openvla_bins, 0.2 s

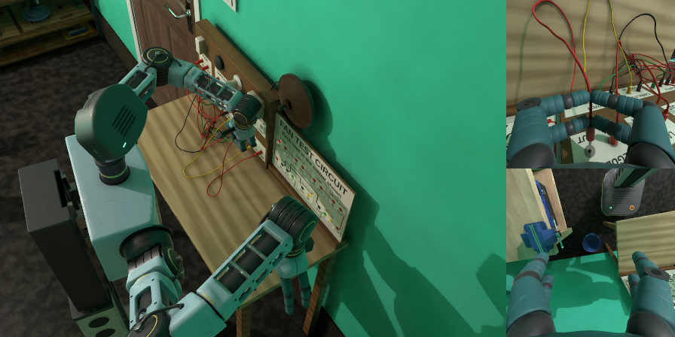R 65 231 1036, -2 63 77, -39 -72 58, 112, tips 19 -66 131, 19 66 131, -19 66 131, -19 -66 131. L -46 -100 1655, -13 34 93, -50 -83 24, 0, tips 19 7 109, 19 -8 109, -19 -9 109, -19 9 109. Base. Camera 1382, 2 -63 -77

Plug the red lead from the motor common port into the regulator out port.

128 128 128 128 128 128 255 128 128 128 128 128 128 128 128 128 128 128 128 129 128 128 128 128 128 0 128 128 128 128 128 128 128 128 128 128 128 128 128 128 128
